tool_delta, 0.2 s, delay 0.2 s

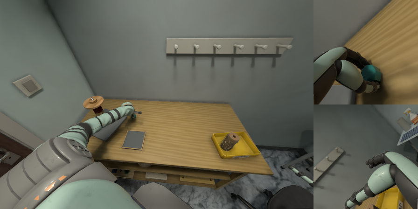R 456 370 117, -23 -11 97, 97 4 24, 81, tips 13 -10 103, 18 89 104, 3 90 105. L -208 654 589, 0 100 0, 19 0 -98, 37, tips 13 -12 105, 18 -62 105, 3 -62 105. Base. Head 33 40. Camera 678, -1 67 74, 100 2 0

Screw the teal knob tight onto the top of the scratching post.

R500500500 L500500499500500500482t502478495i500515497m501509498 B500500500 E500500
